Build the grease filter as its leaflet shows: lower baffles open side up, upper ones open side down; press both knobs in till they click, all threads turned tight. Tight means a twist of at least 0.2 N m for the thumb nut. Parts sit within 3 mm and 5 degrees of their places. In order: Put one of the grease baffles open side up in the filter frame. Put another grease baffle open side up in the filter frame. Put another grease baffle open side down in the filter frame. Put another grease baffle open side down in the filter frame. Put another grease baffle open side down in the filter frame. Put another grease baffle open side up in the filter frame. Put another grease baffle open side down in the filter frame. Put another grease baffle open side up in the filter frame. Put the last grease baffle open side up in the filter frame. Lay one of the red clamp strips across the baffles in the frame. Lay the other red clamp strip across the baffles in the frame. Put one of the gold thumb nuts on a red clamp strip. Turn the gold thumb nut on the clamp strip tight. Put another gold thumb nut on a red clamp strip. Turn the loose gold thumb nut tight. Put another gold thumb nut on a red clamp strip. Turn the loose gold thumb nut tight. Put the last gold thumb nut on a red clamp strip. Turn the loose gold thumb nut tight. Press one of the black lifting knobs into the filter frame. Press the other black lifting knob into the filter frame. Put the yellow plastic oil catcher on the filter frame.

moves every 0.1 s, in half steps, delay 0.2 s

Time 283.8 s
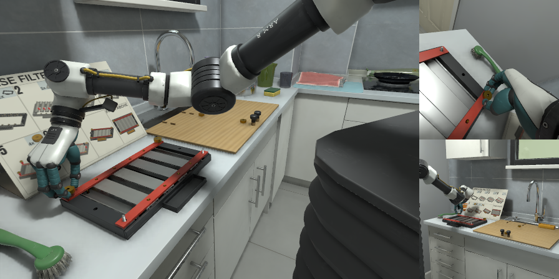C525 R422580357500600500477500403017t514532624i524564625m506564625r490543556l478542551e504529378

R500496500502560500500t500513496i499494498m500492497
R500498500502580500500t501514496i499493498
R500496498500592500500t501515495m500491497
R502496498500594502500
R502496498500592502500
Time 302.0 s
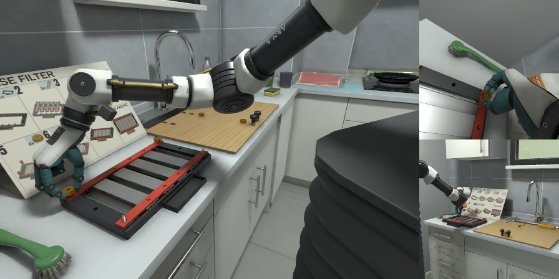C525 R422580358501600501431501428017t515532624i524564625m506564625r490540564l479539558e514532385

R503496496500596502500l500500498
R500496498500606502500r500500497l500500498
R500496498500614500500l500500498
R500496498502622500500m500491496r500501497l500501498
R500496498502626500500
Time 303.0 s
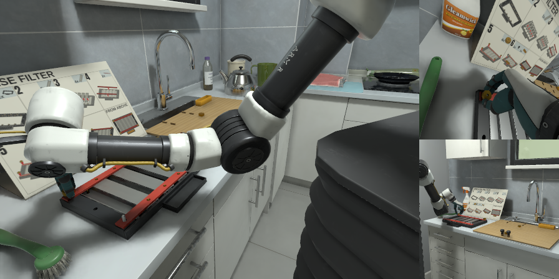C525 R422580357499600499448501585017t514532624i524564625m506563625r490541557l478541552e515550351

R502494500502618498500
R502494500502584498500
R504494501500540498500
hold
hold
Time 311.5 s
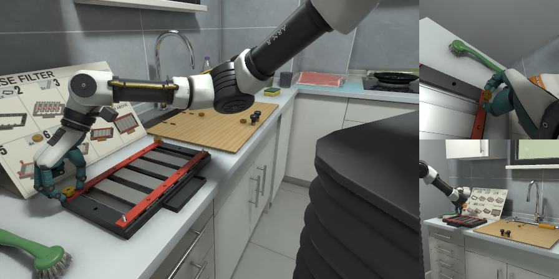C525 R422580358500600501444501417027t515526625i524568626m506568625r490540566l478539560e514532385

R500496498498416500500
R503494496500430500500
R505494495500458500500
hold
hold
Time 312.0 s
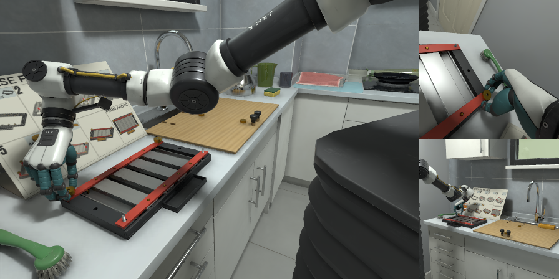C525 R421580357500600499506499400027t515526625i524568626m506568625r490540566l478539560e495525369

hold
hold
hold
R504496499500504500500t500506500i500494500m500495500
R504496499500510500500
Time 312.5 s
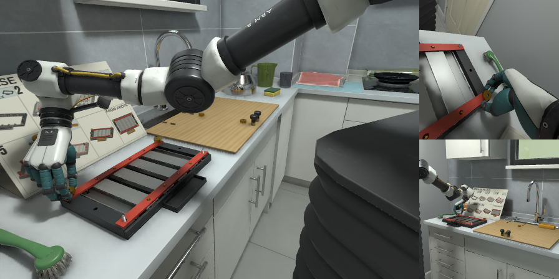C525 R421580357500600500508500400027t515526625i524568626m506568625r490540566l478539560e493524367

R504496501502528500500t500506500i500494500m500495500
R504496501502550500500t500500499i499499500m500495500
R504496503500574500500t501508498i499495499m500497499l501500499
R504496501500590500500t502515495i498491497m500494497r500500497l501500497
R504496501500596500500t503521493i498488496m500491495
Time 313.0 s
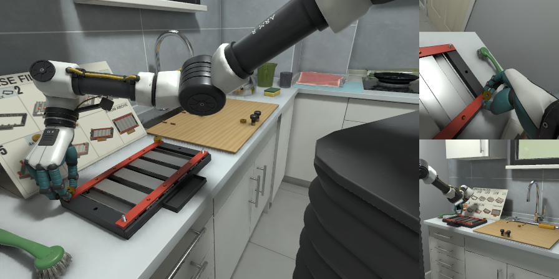C525 R421580357501600501486501401020t514529625i524564626m506563626r490540566l478539560e499528372

R504496499500596502500r500500497
R504496499500596502500i498488496r500500497l501501497
R505496497500594502500t504518494
R503496496500594502500r500500497
R503496496500596502500r500500497l500500498
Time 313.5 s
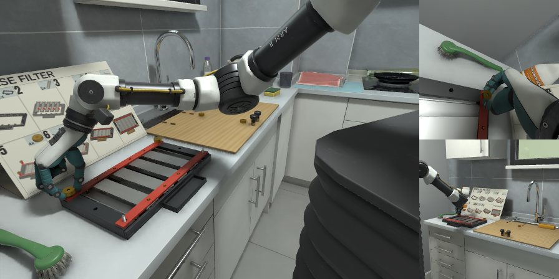C525 R422580357501600500420501439016t513532624i524564626m506563625r490540562l479540556e517533387

R503496496500606502500
R502496498502614500500t505519494r500501497l500500498
R502494498502622500500
R500494498502626500500
R501496496502628500500r499501499l500501499
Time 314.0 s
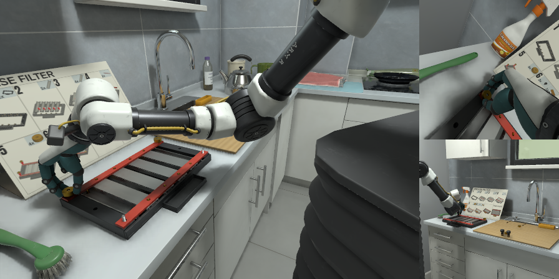C525 R422580357500600499402501520017t514532624i525564626m506563625r490541558l479540553e524546375

R501496496502628498500
R501494496502628498500
R498494498502628498500r500501499l500501499
R498494498502622498500
R500494498502614498500
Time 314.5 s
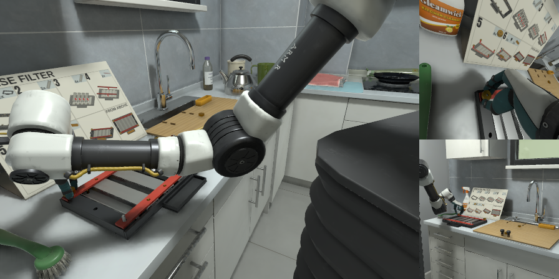C525 R422580357499600498467501594016t514531624i525563626m506562624r490542557l478541551e512549346

R500494498502584498500
R502492498502544498500t507520493r500501500
hold
R502494500
hold
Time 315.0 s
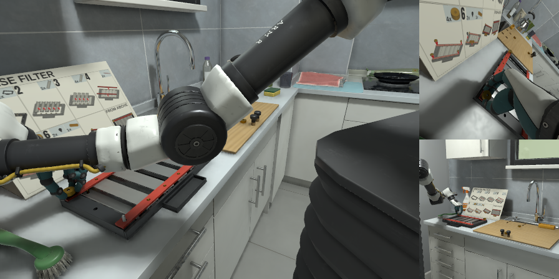C525 R422580357500600500533500594016t514531624i525563625m506562624r490543556l478542551e495534334

hold
R500494500500496500500t503513496i498492497m500495498
R500494500500490500500t501503500i500498500m500499500
R500494500500472500500t500498500i500501500m500501500
R502496500500448500500t500497500i500503500m500503500
R502496500500416500500t500496500i500504500m500504500
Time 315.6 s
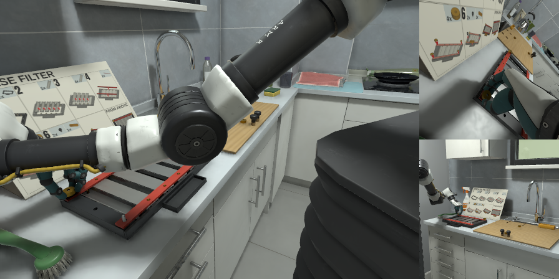C525 R422580357500600500531500595018t515531624i524564626m506562625r490543556l478542551e495535334

R504496501500392500500t500497500i500504500
R504496501500378502500r500499501l500499501
R504496501500374502500r500500503
R504496501500374502500i499500500m500501500r500498506l500499504
R502496498500374500500r500499504l501499503
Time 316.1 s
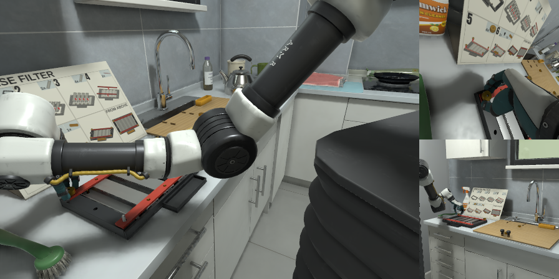C525 R422580357500600499464501593027t515526624i525568626m506567625r490543556l478542551e510547344

R502496498500374500500r500498506l501499506
R502496498500374500500r500499505
R502496500498380502500r500499503l500499504
R502496500496388501500r500500502l500500502
R500494500496398499500
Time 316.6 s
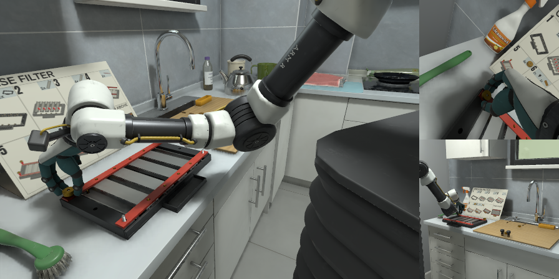C525 R422580357501600501401501516027t515526624i524568626m506568625r490540564l479540557e523547372

R500496500498404500500
R498496502498406500500
R498496502498408500500
R498494502498408498500
R500494500498408498500
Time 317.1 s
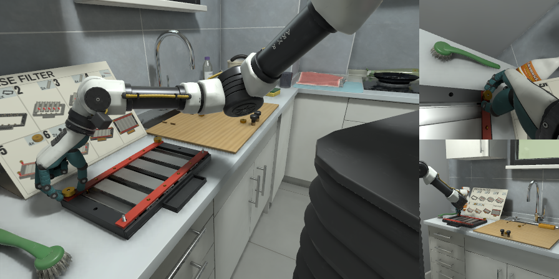C525 R422581357500600501423501436027t515526624i524568626m506568625r490540566l479539559e518534387

R500494498498410500500
R501496496498416500500
R503496496500424500500
R505494495500450500500
hold
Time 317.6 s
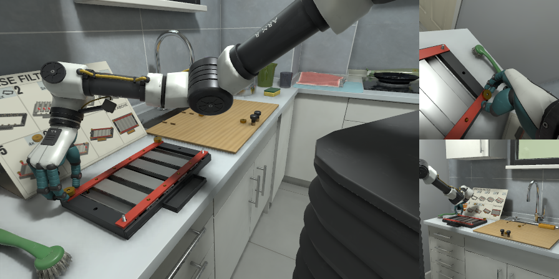C525 R421580358500600500486500401027t515526624i524568626m506568625r490540566l479539559e500528374

hold
hold
hold
R502496498500500500500
Rt500505500i500494500m500495500
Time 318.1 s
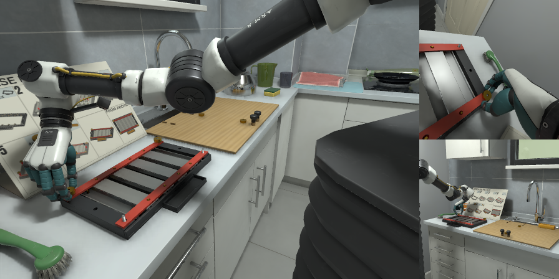C525 R422580357500600500508500400027t515526624i524568626m506568625r490540566l479539559e494524367

R504496499500502500500
R504496499500510500500t500505500i500494500
R504496501502530500500t500500499i500498499m500495500
R504496503502552500500t501502499i500497499m500499500
R506496503500576500500t501510497i499493498m500497498r500500499l500500499
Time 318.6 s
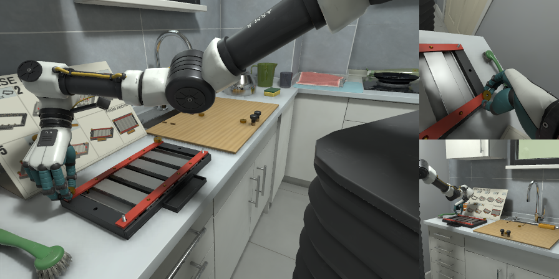C525 R421580357500600500506500400020t515529625i524564626m506564625r490540566l479539559e494525367

R506496503500592500500t502517495i498490497m500493496r500500497l500500497
R504496501500600502500t502520494i498488496m500490495l501500497
R504496499500598502500t502518495r500500497
R502496498500594502500i498488496m499490496r500500497l501501498
R502496498500594502500t503517494l501501498
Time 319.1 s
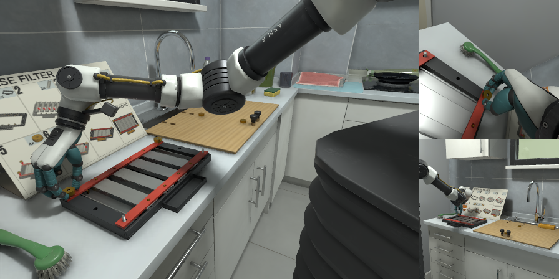C525 R422580357501600501448501415017t514532623i524563626m507564625r490540564l478539557e511532383

R502496498500594502500r500500497l500500498
R502496498500596502500r500500497l500500498
R502496498500604500500
R502496498502616500500r500501497l500501498
R500496498502622500500
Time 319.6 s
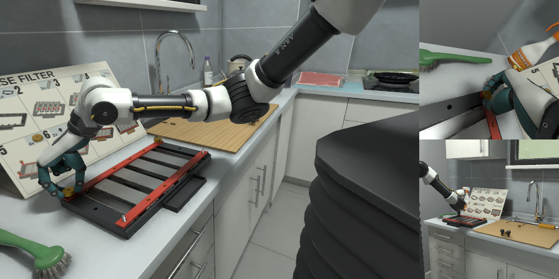C525 R422580357501600499403500475016t514532624i525563625m506563625r490540560l479540554e523540384

R500496498502626500500
R500496498502628500500t503518494m500492497r499501499l500501499
R502494498502628498500
R500494498502626498500
R500494498502626498500r500501499
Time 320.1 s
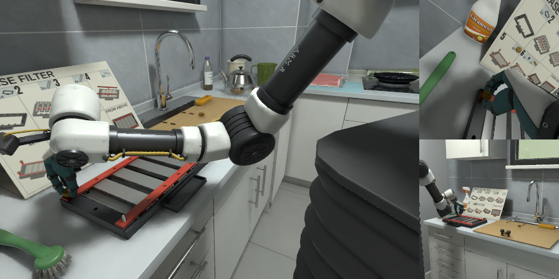C525 R422580357500600498426501567016t515531624i525562625m506562625r490541557l479541552e518551356

R500494498502618498500
R502494500502610500500
R502494500502578500500
hold
R504494501500510498500
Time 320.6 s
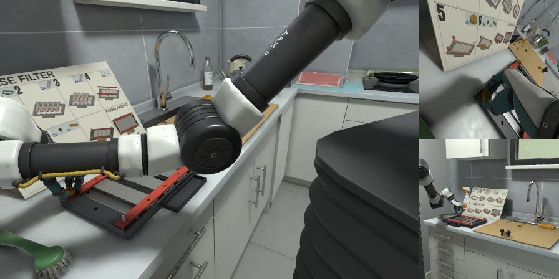C525 R422580357499600500516500599016t514531624i525562625m506563625r490543556l478542551e499538336

hold
hold
R502494500500498500500t502512497i498493498m500495498
R502494500500492502500t500502500i500499500m500499500
R502494500500472502500t500498500i500502500m500502500
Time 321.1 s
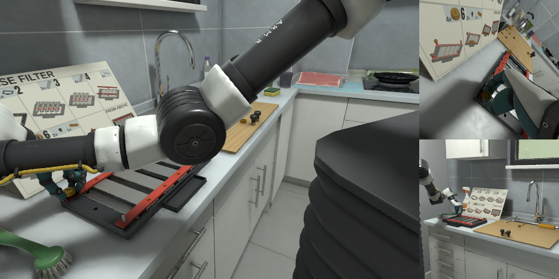C525 R422580357500600501533499594016t514531624i525562625m506562625r490543556l478542551e494534334

R502496498500448500500t500497500i500504500m500504500
R504496499500416500500t500497500
R504498501500392500500
R506498501500378500500t500499500i500502500m500501500r500499501l500499501
R504496501500374500500m500501500r500497503l500500503
